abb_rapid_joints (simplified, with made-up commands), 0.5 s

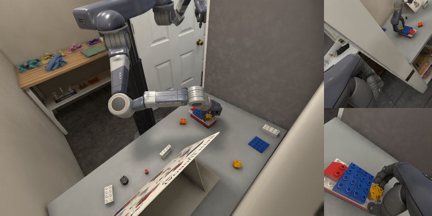R joints 50 54 -84 81 79 -61 -45, 506 -138 50, -1 0 -100, 39 92 0, 41, tips 14 19 124, 24 77 125, 6 73 125, -10 41 62, -22 40 56. L joints 100 77 -43 123 116 -100 -10, 282 301 349, 1 0 -100, -77 64 0, 0, tips 21 -44 80, 17 -48 125, 6 -43 75, -10 -41 66, -23 -38 59. Torso joints 655. Base. Camera 649 -700 651, -45 58 -67, 85 51 -13
T_ROB_R: MoveAbsJ [50.1,54.4,-84.1,80.8,79.4,-61.3,-44.6], v10, fine, tool0;
T_ROB_R: g_MoveTo 40.6;
T_ROB_R: Set_thumb [14.4,19.3,124.4];
T_ROB_R: Set_index [23.9,76.8,125.3];
T_ROB_R: Set_middle [5.9,73.2,125.0];
T_ROB_R: Set_ring [-10.2,40.9,62.3];
T_ROB_R: Set_little [-21.8,39.6,55.6];
T_ROB_L: MoveAbsJ [99.5,76.8,-42.5,123.4,115.8,-99.8,-10.2], v10, fine, tool0;
T_ROB_L: g_MoveTo 0.0;
T_ROB_L: Set_thumb [21.0,-43.9,80.3];
T_ROB_L: Set_index [17.1,-48.3,124.7];
T_ROB_L: Set_middle [6.1,-43.5,74.7];
T_ROB_L: Set_ring [-10.4,-40.6,65.8];
T_ROB_L: Set_little [-22.6,-38.4,59.4];
Set_torso [655.4];
Set_base [0.0,0.0,0.0];

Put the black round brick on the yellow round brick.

T_ROB_R: MoveAbsJ [50.1,55.7,-83.1,82.2,79.7,-62.8,-43.0], v40, fine, tool0;
T_ROB_R: g_MoveTo 39.3;
T_ROB_R: Set_thumb [15.4,20.1,124.4];
T_ROB_R: Set_index [23.9,74.8,125.3];
T_ROB_R: Set_middle [6.9,74.2,125.0];
T_ROB_R: Set_ring [-10.2,40.1,65.6];
T_ROB_R: Set_little [-20.9,39.6,58.7];
T_ROB_L: Set_thumb [21.8,-44.7,80.7];
T_ROB_L: Set_index [16.9,-48.3,125.0];
T_ROB_L: Set_middle [6.0,-43.2,74.8];
T_ROB_L: Set_ring [-10.4,-40.4,66.1];
T_ROB_L: Set_little [-22.5,-38.4,59.3];
Set_base [0.1,0.1,0.0];
